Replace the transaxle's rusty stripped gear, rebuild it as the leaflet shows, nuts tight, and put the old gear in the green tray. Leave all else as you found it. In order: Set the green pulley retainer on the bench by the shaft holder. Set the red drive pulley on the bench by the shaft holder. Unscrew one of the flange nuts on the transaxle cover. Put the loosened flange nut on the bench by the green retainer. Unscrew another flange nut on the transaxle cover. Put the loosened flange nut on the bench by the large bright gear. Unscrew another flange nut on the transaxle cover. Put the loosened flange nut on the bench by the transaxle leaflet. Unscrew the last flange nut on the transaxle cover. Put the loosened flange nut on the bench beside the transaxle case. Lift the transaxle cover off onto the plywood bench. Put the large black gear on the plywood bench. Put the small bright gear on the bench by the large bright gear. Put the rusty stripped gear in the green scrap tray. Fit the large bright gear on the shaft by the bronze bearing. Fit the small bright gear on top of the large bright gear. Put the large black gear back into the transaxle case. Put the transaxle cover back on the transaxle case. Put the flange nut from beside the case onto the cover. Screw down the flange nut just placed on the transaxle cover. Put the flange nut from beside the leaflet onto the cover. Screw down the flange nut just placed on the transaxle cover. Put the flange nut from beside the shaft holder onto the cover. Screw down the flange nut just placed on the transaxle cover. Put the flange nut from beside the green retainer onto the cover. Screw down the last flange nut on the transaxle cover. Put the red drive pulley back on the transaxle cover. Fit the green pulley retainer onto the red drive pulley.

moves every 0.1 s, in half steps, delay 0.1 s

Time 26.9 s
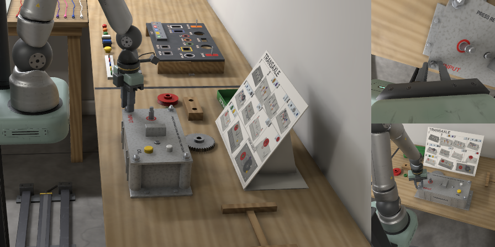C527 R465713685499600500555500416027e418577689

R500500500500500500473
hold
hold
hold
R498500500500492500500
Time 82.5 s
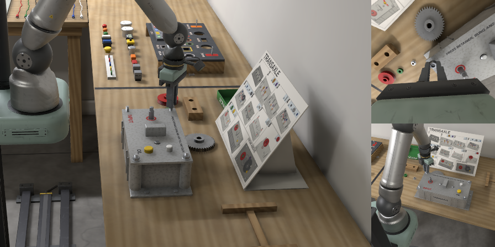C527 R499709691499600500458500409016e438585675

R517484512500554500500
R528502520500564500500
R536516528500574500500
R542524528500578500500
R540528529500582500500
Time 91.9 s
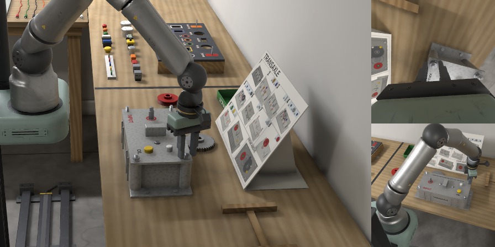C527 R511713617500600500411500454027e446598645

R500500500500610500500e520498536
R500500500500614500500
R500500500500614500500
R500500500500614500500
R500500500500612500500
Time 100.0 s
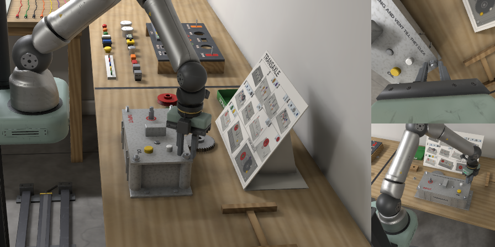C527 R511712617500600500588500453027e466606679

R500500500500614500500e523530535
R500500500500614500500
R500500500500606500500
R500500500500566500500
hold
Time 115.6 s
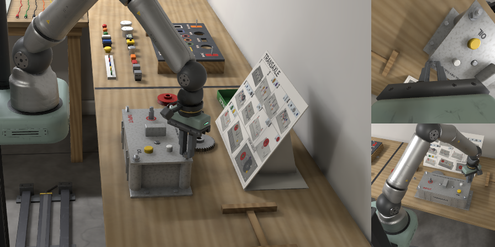C527 R511712617500600501416500554016e451597655

R500498500500394500500
R500496500500434500500
R500492500
hold
R500498500
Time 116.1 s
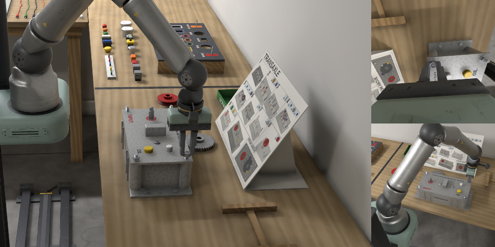C527 R511710617500600501401500483016e447597649

R500500500500500500500
hold
R500498500500502500500
R500484500500514500500
R504470501500528500500
R518474499500538500500
R534490496500544500500
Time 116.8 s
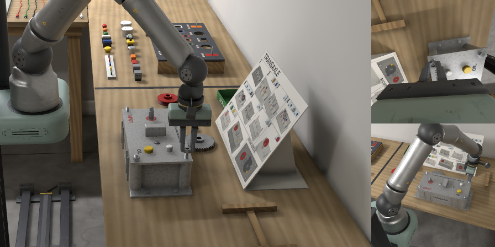C527 R512707617500600500400500494016e446595651

R558516494500560500500
R574538492500576500500
R579558492500584500500
R568568493500586498500
R552580493500586498500e566572514
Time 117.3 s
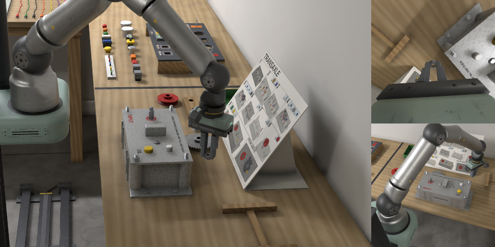C527 R528713616499600501416499554016e460607652

R536586495500584500500
R520580497500572500500
R508562498498556499500
R502540500498540499500
R500524500500526500500
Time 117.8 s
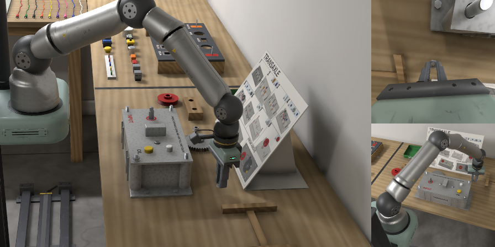C527 R537734614500600500472500596016e474624655

R500512498
R500508500500502500515
hold
hold
hold
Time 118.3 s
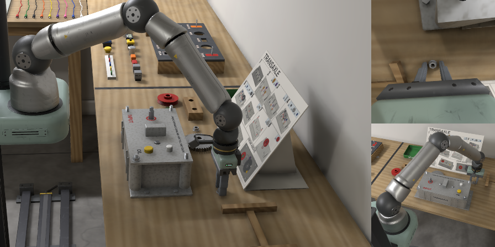C527 R537738614500600500484500599031e476626656

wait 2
R500484500500518500500
R500466500500538500500
R498450500500554500500
R496440499500566500500
R489432499502576500500
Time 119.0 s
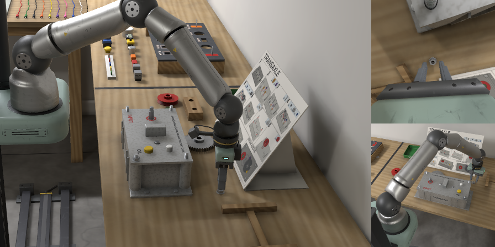C527 R536731614500600500509500600031e475623659

R481430499502580500500
R471434499500582500500
R463438499500582500500
R450448498500582502500
R439460497500582502500
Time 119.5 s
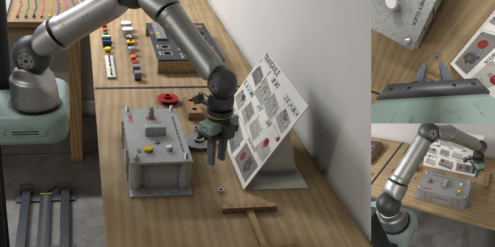C527 R530712614501600500576499565031e469612667

R433472496500582500500e478466535
R431480495500580500500
R429490497500580500500
R425498496500582500500
R425502496500582502500
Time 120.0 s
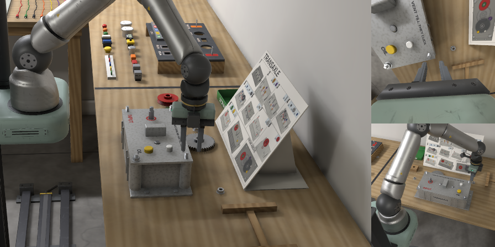C527 R514705613501600500600499500031e462602675

R427506498500582502500
R427506498500582500500
R425504496500582500500
R427504496500580500500e497498521
R431506497500578500500
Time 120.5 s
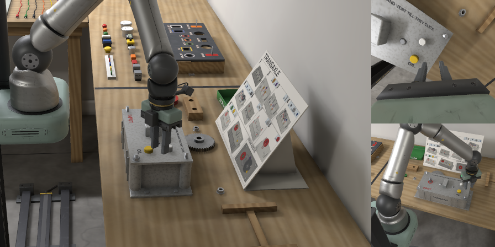C527 R491706612500600500564500423031e458598681

R442504498500564502500
R456502499500546502500
R477502500500524500500
hold
hold
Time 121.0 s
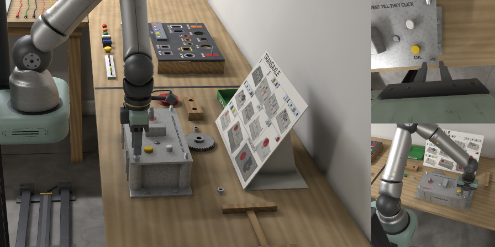C527 R477707612500600500518500402031e458598684

R502500500500500502500
hold
hold
R500512500
R500524500
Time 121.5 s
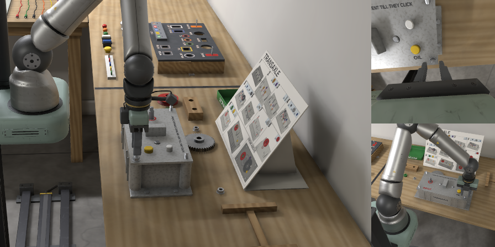C527 R477707612499600500516500401031e458598684

R500526500
R500520498
R500514500
R500508500
hold
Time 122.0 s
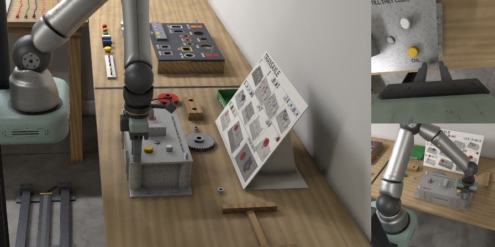C527 R477713611499600500516500401031e461600683

hold
R500500500500500498469
hold
R500500500500500500500
hold
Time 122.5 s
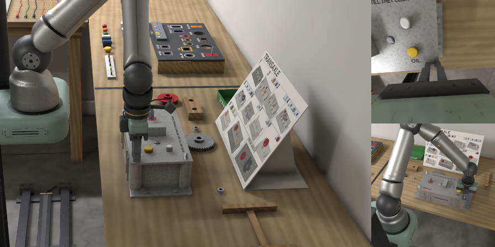C527 R477713612500600500516500401016e460600682

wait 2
R500500500500450500500
R500500500500400500500
R500500500500386500500
R500500500500386500500
R500500500500384500500
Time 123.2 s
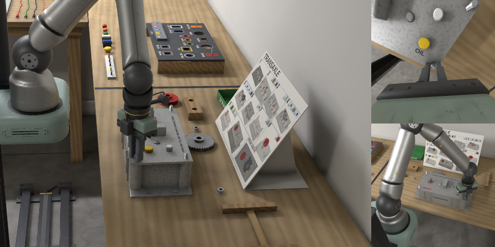C527 R477713612500600500569500427016e455596677

R500500500500384500500
R500500500500384500500
R500500500500386502500
R500500500500386502500e478490477
R500500500500384500500
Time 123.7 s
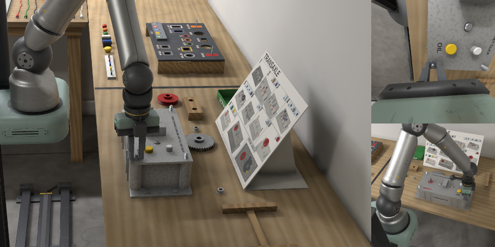C527 R477713612500600500592500540016e446590668

R500500500500384500500
R500500500500384500500
R500500500500386500500
R500500500500384500500
R500500500500384500500
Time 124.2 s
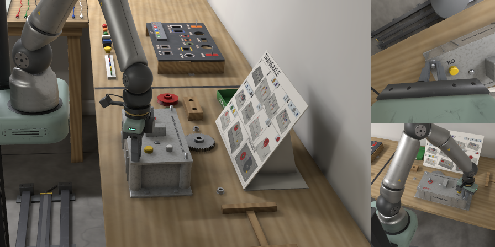C527 R477713612500600500505500600016e439588660

R500500500500384500500
R502500500500384500500
R502500500500384500500
R502500500500386500500
R502500500500386500500e486498485
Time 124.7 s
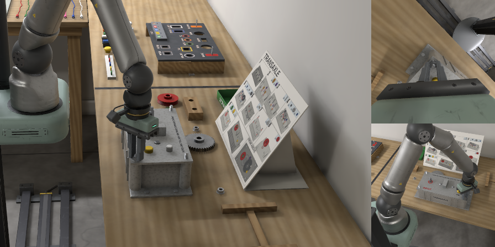C527 R477713612500600500412500548016e433587653

R502500500500384500500
R502500500500392500511
R502500500500434500500
R502500500500478500500
hold
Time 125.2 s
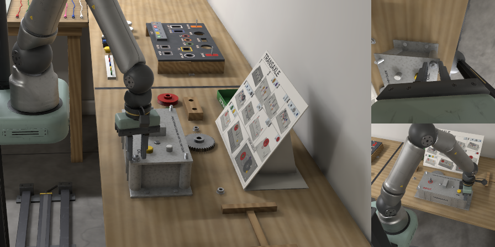C527 R477713611500600500406500466027e429587649

R498500500500508500500
R498500500500550500500
R500500500500592500500
R500500500500610500500
R500500500500614500500
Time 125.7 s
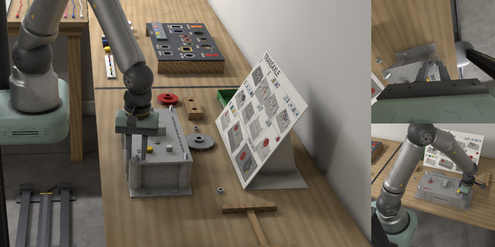C527 R477713611500600500400500502027e431587651

R500500500500614500500
R500500500500612500500
R500500500500614500500
R500500500500614500500
R500500500500612500500
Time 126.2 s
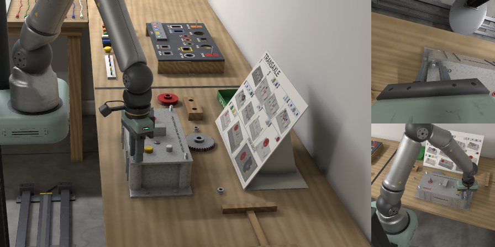C527 R477713611500600500456500590027e436587657

R500500500500612500500
R500500500500612500500e528508530
R500500500500614500500
R500502502500614500500
R500500500500612500500
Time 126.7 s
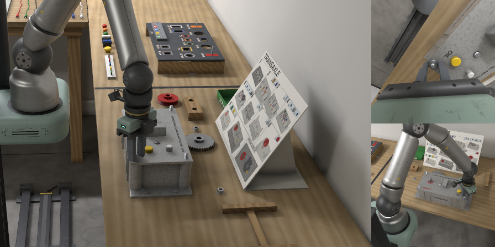C527 R477713612500600500568500574027e443589664

R500500500500612500500
R500500500500614500500
R500500500500614500500
R500500500500612500500
R500502500500612500500
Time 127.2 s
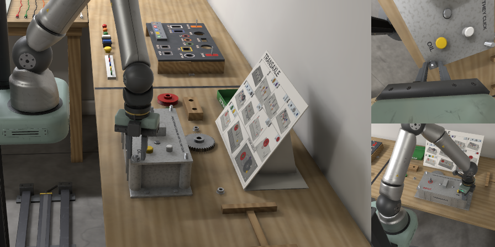C527 R477713612500600500597500474027e450592672

R500502500500612500500e536524534
R500500500500614500500
R498500500500614500500
R498500500500614500500
R500500500500604500500
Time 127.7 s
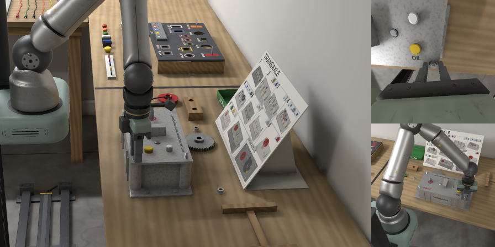C527 R477713612500600500521500402027e459599681

R500500500500564500500
hold
hold
hold
R500500500498500500473
hold
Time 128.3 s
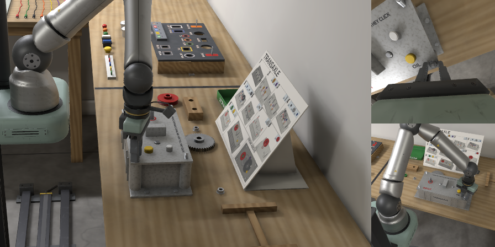C527 R477713612500600500483500402027e463603685

hold
hold
R500500500500492500500
R500500500500452500500e489490488
R500500500500408500500
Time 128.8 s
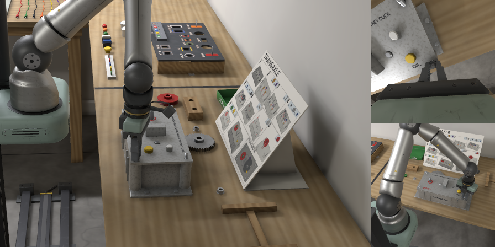C527 R477713612500600500485500401016e463603685

R500500500500390500500
R500500500502386500500
R500500500502386500500
R500500500500388500500
R500500500500388500500
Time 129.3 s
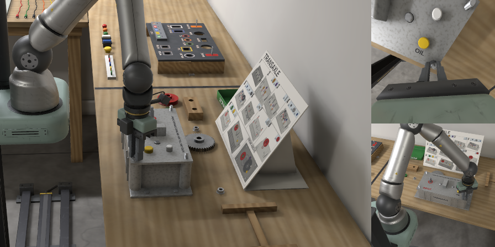C527 R477713611500600500575500434016e454595676

R500500500500386502500
R500500500500386502500
R500500500500388500500e477488475
R500500500500388500500
R500500500500388502500
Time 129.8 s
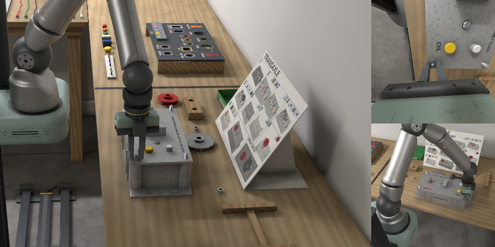C527 R477712611500600500593500536016e446590668

R500500500500386502500
R500500500500386500500
R500500500500388500500
R500500500500388500500
R500500500500386500500
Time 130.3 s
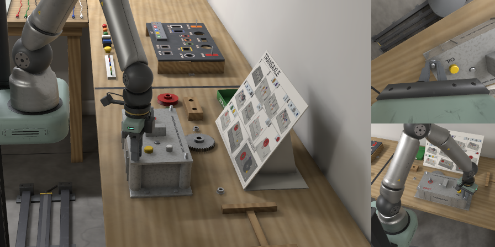C527 R477712612500600500512500599016e439588660

R500500500500386500500
R500500500500386500500
R500500500500388500500
R500500500500388500500
R500500500500386500500
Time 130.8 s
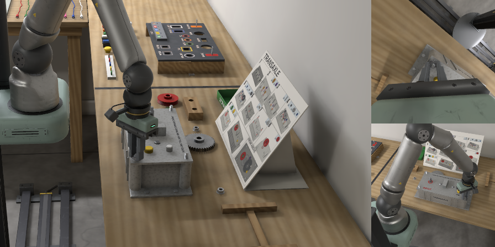C527 R477712612500600501417500556016e433587654

R502500500500386500500
R502500500498394500511e488500486
R502500500500434500500
R500500500500478500500
hold
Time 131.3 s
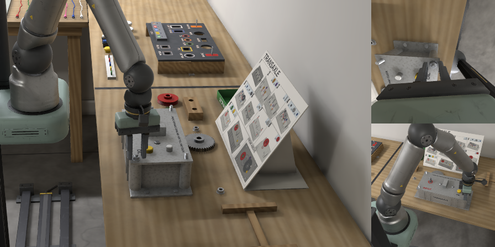C527 R477712612500600500406500467027e429587649

R500500500500510500500
R500502500500550500500
R500502500500592500500
R500500502500610500500
R500500500500614500500
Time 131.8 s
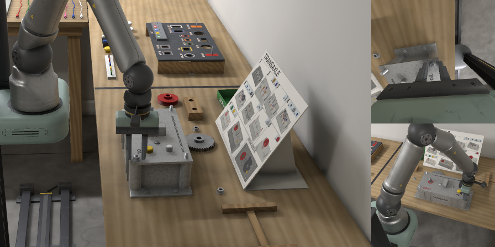C527 R477713611500600500400500502027e431587651

R500500500500614500500
R500500500500612500500
R500500500500612500500
R500500500500614500500
R500500500500614500500
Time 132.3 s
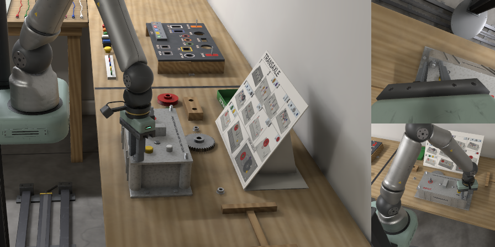C527 R477712611500600500455500589027e436587657

R500500500500612500500e524506529
R500500500500614500500
R500500500500612500500
R500500500500612500500
R500500500500614500500
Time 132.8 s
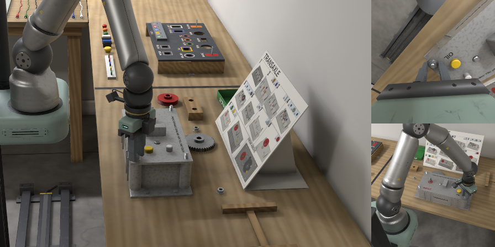C527 R477712612500600500559500581027e442589664

R500500500500614500500
R500500500500612500500
R500500500500612500500
R498502500500614500500e534520535
R498502500500614500500
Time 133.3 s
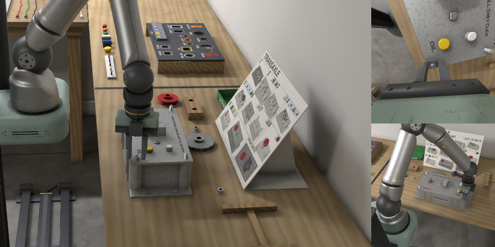C527 R477712612500600500599500486027e449592671

R500500500500612500500
R500500498500612500500
R500500500500614500500
R500500500498614500500
R500500500498604500500
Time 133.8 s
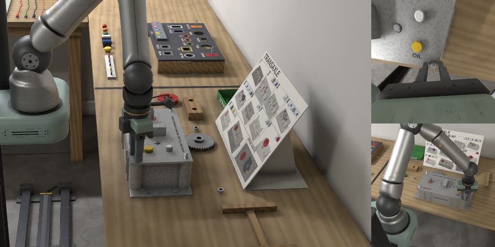C527 R477712611500600500532500405027e458599681

R500502500500564500500
R500500500500522500500
hold
hold
R500502500500500500473
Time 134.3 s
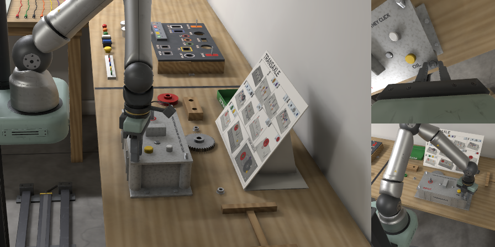C527 R477712611500600500482500402027e463603685

hold
hold
hold
R500500500500490500500
R500500500500450500500e489488488
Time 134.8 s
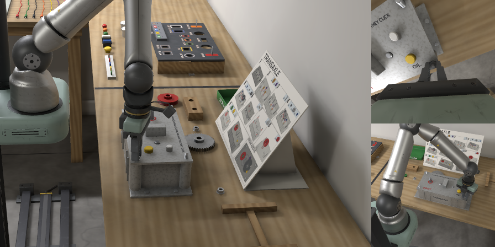C527 R477712612500600500482500402016e463603685

R500500500500408500500
R500500500500390500500
R500500500500388500500
R500500500500388500500
R500500500500388500500
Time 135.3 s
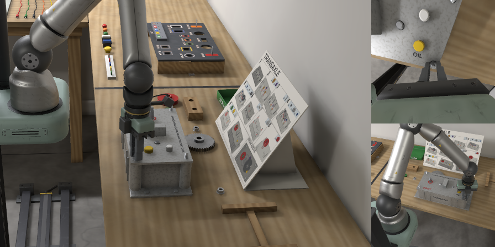C527 R477712612500600500559500419016e456596679

R500500500500386500500
R500500500500386500500
R500500500500388500500e475486473
R500500500500388500500
R500500500500386500500
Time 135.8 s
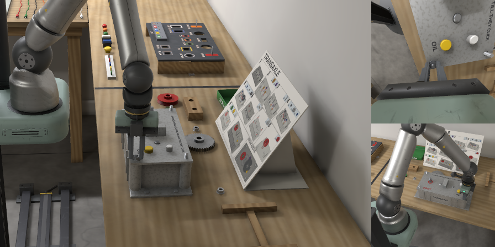C527 R477712612500600500599500514016e447591670

R502500500500386500500
R502500500500388500500
R502500500500388500500
R502498500500386500500
R502498500500386500500
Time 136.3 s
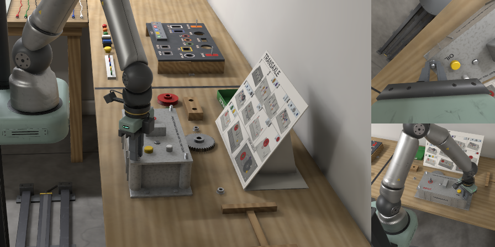C527 R477712612500600500533500594016e440588662

R502498500500388500500
R502498500500388500500
R502498500500386500500
R502498500498386500500
R502498500500388500500
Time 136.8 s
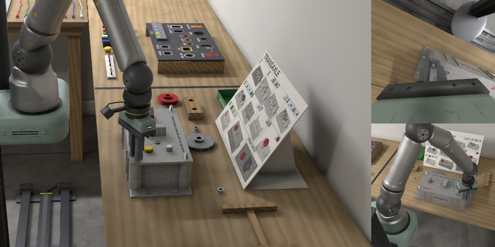C527 R477712611500600501431499573016e434587655

R502498500500388500500e486498485
R502498500500386500500
R502498501500394500511
R502498500500436500500
R500500500500480500500
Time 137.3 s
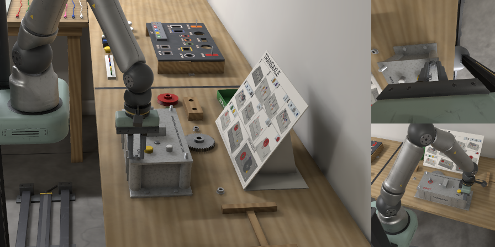C527 R477712611500600500403500475027e430587650

hold
R498502500500508500500
R498500500500548500500
R500500500500592500500
R500500500500610500500
